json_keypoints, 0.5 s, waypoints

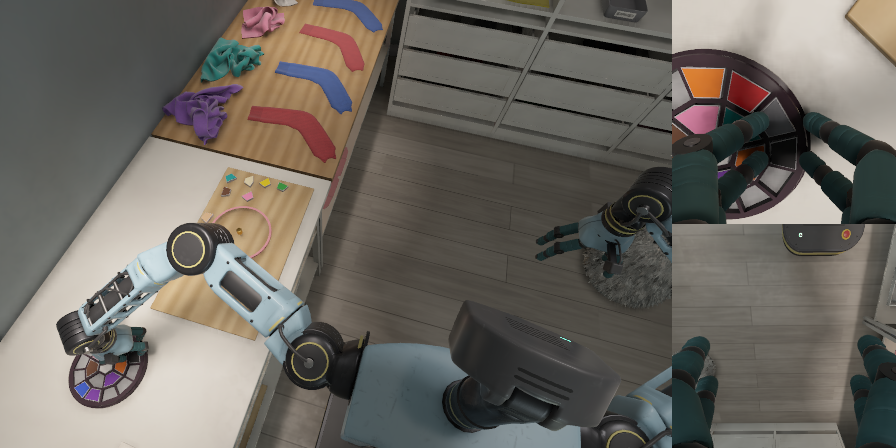R 412 -211 1091, 0 0 -100, 0 100 0, 112, tips 19 -66 131, 19 66 131, -19 66 131, -19 -66 131. L 12 703 817, 7 5 -100, 60 -80 0, 26, tips 19 22 131, 19 -19 131, -19 -21 131, -19 21 131. Base. Camera -54 178 1791, 49 12 -86, 28 -96 2
{"right": {"points": [412.1, -211.3, 1210.8, 411.9, -277.3, 1090.9, 411.8, -145.6, 1090.8], "thumb": [18.6, -65.8, 131.2], "index": [18.6, 65.7, 131.2], "middle": [-18.6, 65.7, 131.2], "ring": [-18.6, -65.7, 131.2]}, "left": {"points": [4.1, 696.6, 936.4, 26.0, 684.9, 816.8, -1.5, 721.3, 816.9], "thumb": [18.6, 22.5, 130.8], "index": [18.6, -19.3, 130.6], "middle": [-18.6, -21.2, 130.7], "ring": [-18.6, 21.1, 130.5]}, "base": [0.0, 0.0, 0.000]}

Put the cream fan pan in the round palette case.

{"right": {"points": [412.1, -211.5, 1210.7, 412.0, -277.4, 1090.7, 412.0, -145.7, 1090.7]}, "left": {"points": [13.1, 694.0, 962.7, 37.3, 678.6, 843.1, 5.0, 722.0, 843.2], "thumb": [18.6, 25.4, 131.2], "index": [18.6, -25.0, 131.6], "middle": [-18.6, -26.1, 130.8], "ring": [-18.6, 25.9, 130.7]}}
